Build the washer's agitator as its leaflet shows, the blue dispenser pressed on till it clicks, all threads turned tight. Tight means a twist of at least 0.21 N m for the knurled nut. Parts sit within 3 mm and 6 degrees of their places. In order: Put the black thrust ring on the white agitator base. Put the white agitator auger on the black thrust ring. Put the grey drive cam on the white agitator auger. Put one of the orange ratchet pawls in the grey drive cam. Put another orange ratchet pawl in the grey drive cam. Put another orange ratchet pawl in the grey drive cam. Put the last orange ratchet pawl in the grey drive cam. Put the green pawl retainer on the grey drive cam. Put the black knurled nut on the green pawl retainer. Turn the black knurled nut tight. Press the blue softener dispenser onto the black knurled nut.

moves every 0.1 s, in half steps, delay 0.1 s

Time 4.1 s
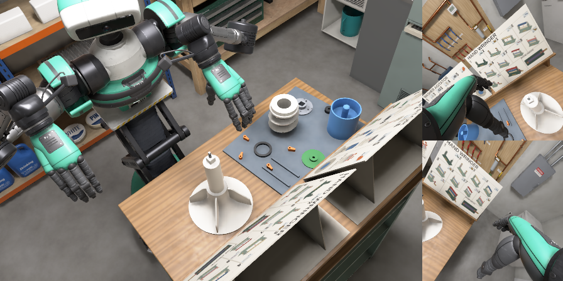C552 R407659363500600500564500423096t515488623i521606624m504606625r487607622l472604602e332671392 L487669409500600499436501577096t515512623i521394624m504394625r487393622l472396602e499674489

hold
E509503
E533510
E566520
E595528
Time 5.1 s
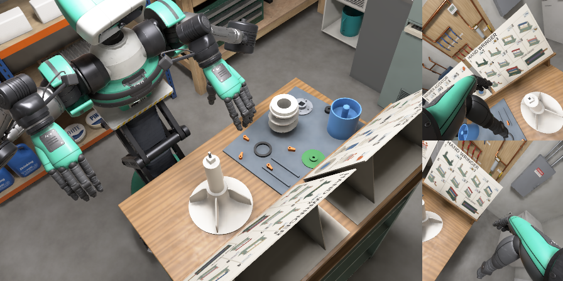C552 R408659364500600500564500423096t515488623i521606624m504606625r487607622l472604602e333671392 L487669410500600499436501577096t515512623i521394624m504394625r487393622l472396602e499674489

hold
hold
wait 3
Li499500500m500504500
Li498500500m500524497r500516501l500505502
Li496500500m501550480r500544493l502529507
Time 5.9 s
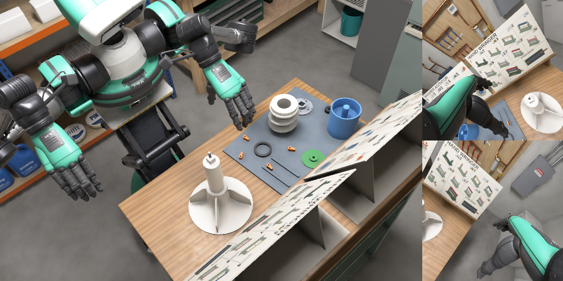C552 R408659364500600500564500423096t515488623i521606624m504606625r487607622l472604602e333671392 L487669409500600499436501577096t515512623i521394624m504397625r487394622l472396602e499674489

Li495500500m502554456r502562465l506558491
Lm502534457r503547448l507558463
Lm501512474r502519457l505532455
Lr501503481l501507467
Lm500501495r500500497l500500490
